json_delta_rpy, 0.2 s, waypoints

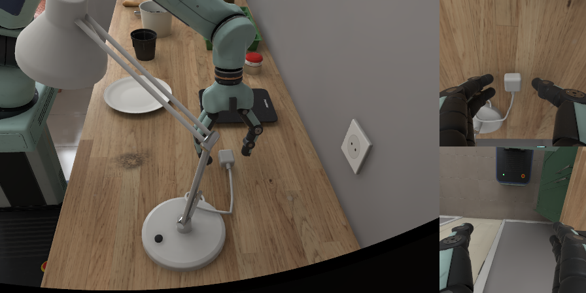R 532 15 371, 0 0 -100, 0 100 0, 152, tips 0 -92 177, 15 90 178, -15 90 178. L 306 745 51, 20 3 -98, -12 99 0, 75, tips 0 50 176, 15 -48 178, -15 -48 178. Camera 908 619 620, -73 13 -67, 12 99 7

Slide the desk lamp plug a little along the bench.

{"right": {"position": {"x": -0.2, "y": -0.4, "z": 0.2}, "rotation": {"roll": 0.1, "pitch": 0.0, "yaw": 0.0}}, "left": {"position": {"x": -7.2, "y": -7.9, "z": 43.0}, "rotation": {"roll": -0.1, "pitch": 0.0, "yaw": 0.0}, "grip": 0.50, "thumb": {"thumb_x": 0.0, "thumb_y": -0.4, "thumb_z": 0.0}, "index": {"index_x": 0.0, "index_y": -0.3, "index_z": 0.0}, "middle": {"middle_x": 0.0, "middle_y": -0.5, "middle_z": 0.0}}}
